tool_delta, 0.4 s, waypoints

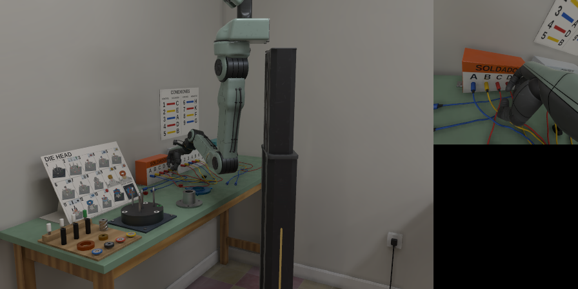R -252 506 2084, -33 94 -1, -44 -14 89, 10, tips 22 35 129, 24 77 131, 7 52 90, -13 48 79. Base. Camera 586, 0 18 98, 100 0 0

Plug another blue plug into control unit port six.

R564444517526508458501t500500500i500499500m500500500r500501500 B500500500
